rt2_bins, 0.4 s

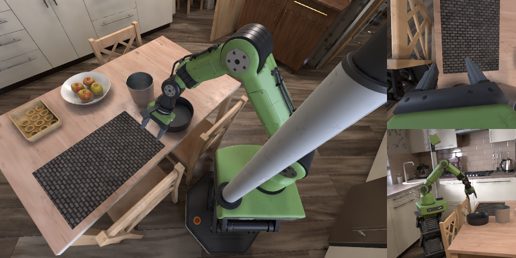R 177 441 929, -22 40 -89, 53 82 23, 66. Camera -185 323 1524, 54 -7 -84, 0 -100 8

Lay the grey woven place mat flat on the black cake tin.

0 139 195 76 125 170 45 76
